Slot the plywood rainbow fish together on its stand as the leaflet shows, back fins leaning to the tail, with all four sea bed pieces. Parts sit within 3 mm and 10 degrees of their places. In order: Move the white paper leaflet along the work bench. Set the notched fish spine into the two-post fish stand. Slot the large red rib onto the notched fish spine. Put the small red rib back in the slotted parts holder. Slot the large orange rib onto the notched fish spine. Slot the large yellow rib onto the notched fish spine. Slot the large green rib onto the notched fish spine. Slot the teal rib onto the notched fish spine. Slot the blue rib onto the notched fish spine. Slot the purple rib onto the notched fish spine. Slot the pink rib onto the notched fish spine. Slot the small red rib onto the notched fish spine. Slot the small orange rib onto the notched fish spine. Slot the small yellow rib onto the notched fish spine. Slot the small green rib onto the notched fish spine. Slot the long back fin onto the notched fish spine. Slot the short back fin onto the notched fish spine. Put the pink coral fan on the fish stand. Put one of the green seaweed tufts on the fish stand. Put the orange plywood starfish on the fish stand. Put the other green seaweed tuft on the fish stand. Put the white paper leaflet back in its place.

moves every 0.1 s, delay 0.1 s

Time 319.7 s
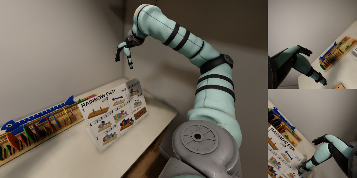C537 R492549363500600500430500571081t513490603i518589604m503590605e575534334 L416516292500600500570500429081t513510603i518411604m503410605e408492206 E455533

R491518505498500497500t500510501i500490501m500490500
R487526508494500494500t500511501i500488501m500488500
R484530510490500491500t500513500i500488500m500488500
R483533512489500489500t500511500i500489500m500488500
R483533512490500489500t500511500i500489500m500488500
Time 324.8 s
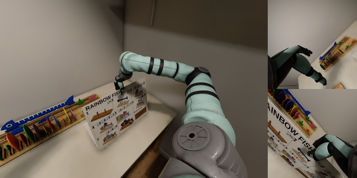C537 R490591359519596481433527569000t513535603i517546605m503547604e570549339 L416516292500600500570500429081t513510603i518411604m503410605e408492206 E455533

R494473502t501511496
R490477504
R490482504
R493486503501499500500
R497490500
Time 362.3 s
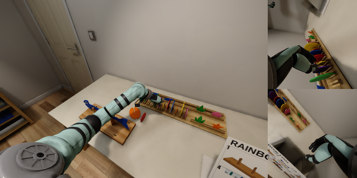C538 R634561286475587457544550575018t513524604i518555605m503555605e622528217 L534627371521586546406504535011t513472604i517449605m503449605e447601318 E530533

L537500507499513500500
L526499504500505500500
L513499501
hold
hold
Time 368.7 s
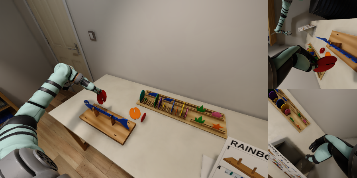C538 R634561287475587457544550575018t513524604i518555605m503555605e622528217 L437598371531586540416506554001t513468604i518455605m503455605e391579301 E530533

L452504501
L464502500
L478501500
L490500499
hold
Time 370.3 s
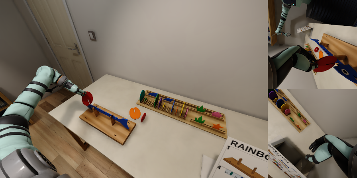C538 R634561287475587457544550575018t513524604i518555605m503555605e622528217 L416601372531586541416504554001t513468604i518455605m503455605e388576298 E530533

L501512498
L500518499
L500523499
L500523499
L500520498
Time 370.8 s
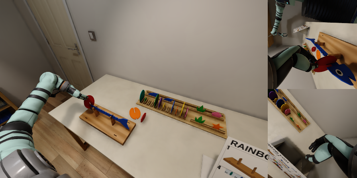C538 R634561287475587457544550575018t513524604i518555605m503555605e622528217 L416609372530584545416501555001t513468604i518455605m503455605e389583296 E530533

L500516498
L500512498
L500506498
hold
hold
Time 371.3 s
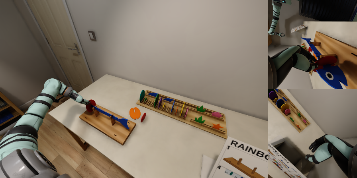C538 R634561287475587457544550575018t513524604i518555605m503555605e622528217 L416619372530584545416501555001t513468604i518455605m503455605e391587296 E530533

Lt501496498
R500500498t500501500i500499500m501499500 Lt501497499i500502499
R502507495501498501500t500503500 Lt500499500i500501500m500501500
R505516491503496503500t500501500 Lt500501500i500499500m500499500
R506521488506492505500t500503500i500499500m500499500 L501498499t500501500i500498500m500498500
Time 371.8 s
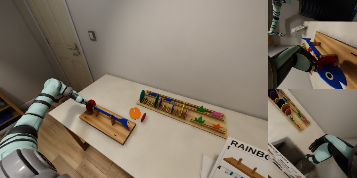C538 R635563286475587457542550576016t513525604i518554605m504554605e623529216 L416619371530584545416501555002t513469604i518454605m503455605e391587296 E530533

R507523487508489506500t501509498i500495499m500497499 Lt500502500i500498500m500497500
R507524487509488507500t500501500i500501500m500499500 L501497498t500503500i500497500m500497500
R507523487509488508500t500497501i500501501 L500496497i500496500m500496500
R507522488509488507500m500501501 L498493496
R506522488508489507500 L497489493
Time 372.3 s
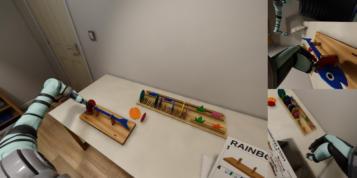C538 R638577280472589465519541589013t513527604i518554605m504553605e626538205 L416618371530584545416501555009t513472604i518451605m503451605e391587295 E530533

R505520489506492505500 L498490486
R505516491503495503500 L500495478
R502509494 L504504469
L508512464
R500499499501500500500 L509513469
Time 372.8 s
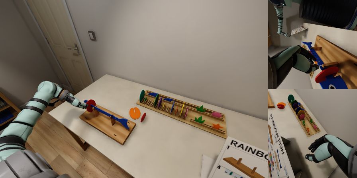C538 R640586276470590468506535594016t513525605i518554606m504553606e627543200 L416618360530584545416501554011t513472604i518449605m503449605e386588286 E530533

L507509477
L503504488
hold
L500499499
hold
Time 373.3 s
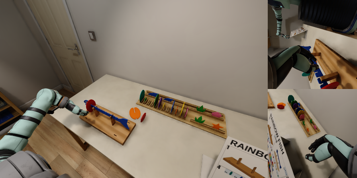C538 R641586276470590469506534594016t513525605i518554606m504553606e627544200 L419621352530584545416501554011t513472604i518449605m503449605e384593276 E530533

hold
hold
R500499498
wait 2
B500501501
B498507505
B494519513
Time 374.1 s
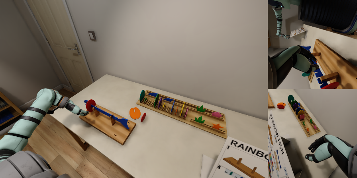C538 R641586276470590469506534594016t513525605i518554606m504553606e627544200 L419621352530584545416501555011t513472604i518449605m503449605e384593277 E530533

B489531522
B485542529
B482550534
B481555538
B480556539
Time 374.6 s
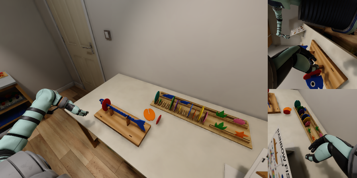C538 R640586276470590469506534594016t513525605i518554606m504553606e626543200 L418621352530584545416501555011t513472604i518449605m503449605e383593276 E530533

B481554538
B483548534
R503500497500500500500 B486540528
B490529520
B495516512
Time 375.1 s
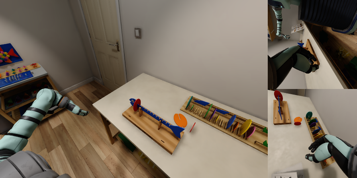C538 R641585275470590469506534594016t513525605i518554606m504553606e629544199 L419622352530584545416501555011t513472604i518449605m503449605e386593276 E530533

B500508506
B506511509
B514521520
B521533530
B525543538
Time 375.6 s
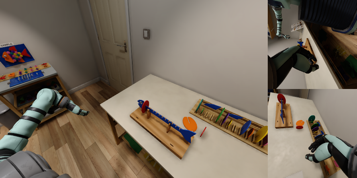C538 R640587277469590470506534594016t513525605i518554606m504553606e625544203 L418620353529584545416500555011t513472604i518449605m503449605e382593280 E530533

B528549543
B529551544
B527548543
B524542538
B519533530
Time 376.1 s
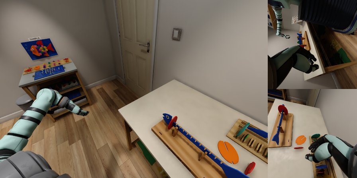C538 R641586275470590468506535594016t513525605i518554606m504553606e628543198 L419622351530584544416501554011t513472604i518449605m503449605e385593274 E530533

B513522520
B506510509
hold
hold
hold
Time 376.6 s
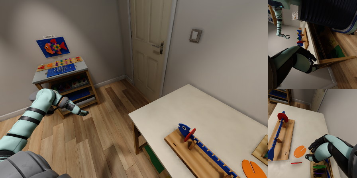C538 R641586275470590469506535594016t513525605i518554606m504553606e628543198 L419621351530584545416501555011t513472604i518449605m503449605e385593274 E530533

hold
hold
hold
hold
hold
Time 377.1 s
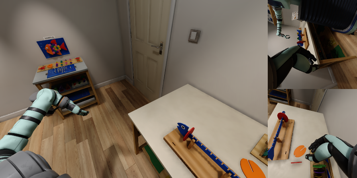C538 R641586276470590469506535594016t513525605i518554606m504553606e627544200 L419621352530584544416501555011t513472604i518449605m503449605e385593276 E530533

hold
hold
R500504500e501509502 L500504500e497499501
R500513500e503521502 L500513500e494502500
R500521500e504529502 L500520499499500500500e495509500
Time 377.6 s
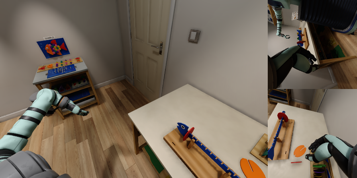C538 R641586276470590469506534594016t513525605i518554606m504553606e627544200 L419622352530584545416501555011t513472604i518449605m503449605e384592276 E530533

R500524500e504529501 L500523499e497513500
R500523499499500500500e504526501 L500522500e498515500
R500520498e504525500 L500519499e498516500
R499513498501500500500e504523499 L499514498501500500500e497515499
R499503498e502516498 L499505499e498509499
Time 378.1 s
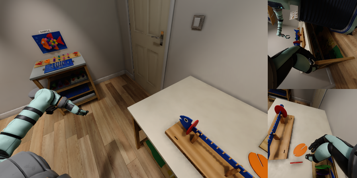C541 R637587271470590468506536593016t513525605i518554606m504553606e626546194 L415621346530585544416501554011t513472604i518449605m503449605e378586270 E530533

Le499502500
hold
R499499498
hold
hold
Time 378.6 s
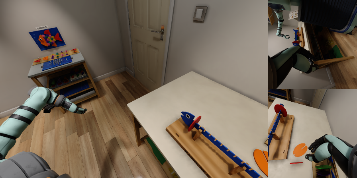C542 R636583268470590469506534594016t513525605i518554606m504553606e626545192 L413618344530584545416501554011t513472604i518449605m503449605e376583267 E530533

Re500506501
Re501514504
Re501519505
Re500522505
Re500522507
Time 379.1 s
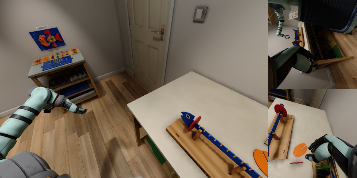C542 R636583268470590469506534594016t513525605i518554606m504553606e626550193 L413618344530584545416501554011t513472604i518449605m503449605e377583267 E530533

Re500515507
hold
hold
hold
E496500
E479501
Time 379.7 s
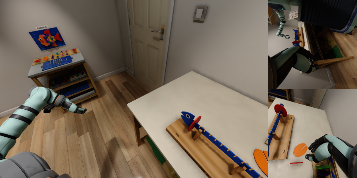C542 R636583268470590469506535594016t513525605i518554606m504553606e626556194 L413618343530584545416501554011t513472604i518449605m503449605e376583267 E530533

E451503
E418505
E388506
E366507
E352508
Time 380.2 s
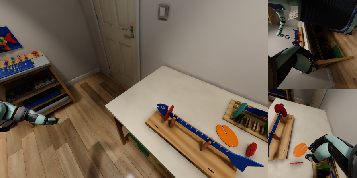C544 R623582299478590462484535592016t513525605i518554606m504553606e630555224 L389617321519584550406501533011t513472604i518449605m503449605e370582238 E516534

E350508
E358507
E376506
E402505
R501499499 E436504
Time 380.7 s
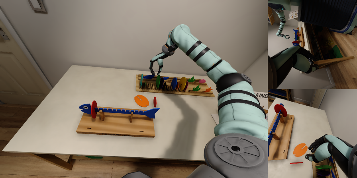C545 R528582368513590459420535550016t513525605i518554606m504553606e588555323 L355617208475584547412501452011t513472604i518449605m503449605e405582139 E468536

hold
hold
hold
hold
hold
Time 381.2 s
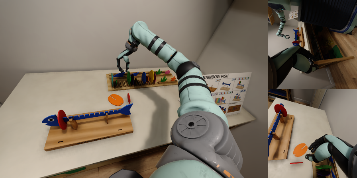C544 R496582371522590463411535531016t513525605i518554606m504553606e565555340 L363617177465584541425501434011t513472604i518449605m503449605e426582121 E455537

hold
R502499499
R507503500499498502500
R513506501499496504500
R517508502498493506500
R518509502497492507500
R516509501497493505500
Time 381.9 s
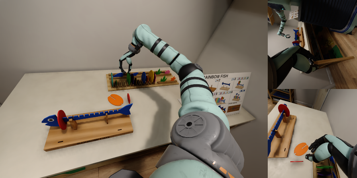C544 R501585371519591462408530525016t513525605i518554606m504553606e569557339 L363617177465584541425501434011t513472604i518449605m503449605e426582121 E455537

R513507501498496503500
R507503500
R503500500500499500500
hold
hold
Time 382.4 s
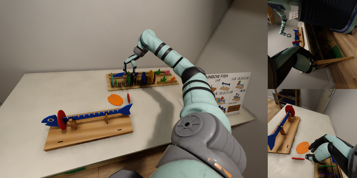C544 R506588372517590461405525517016t513525605i518554606m504553606e572559337 L363617177465584541425501434011t513472604i518449605m503449605e426582121 E455537

hold
Re500496500
Re502488500
Re503484500
R501499499
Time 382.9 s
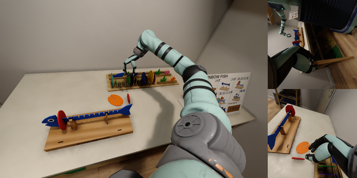C544 R506589372517590461405526517016t513525605i518554606m504553606e572557338 L363618177465585541425501434011t513472604i518449605m503449605e426583121 E455537

hold
hold
R501510499500500501500
R501520499499498502500
R501523500498494505500
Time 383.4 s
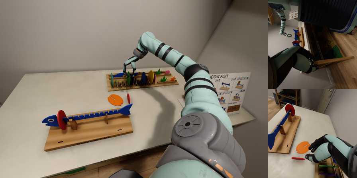C544 R506592372517590461405525516016t513525605i518554606m504553606e573556337 L363618177465585541425501434011t513472604i518449605m503449605e426582121 E455537

R501523500497491508500
R501523500496489509500
R501523500495488510500
R501523499495488510500
R501522499496488509500
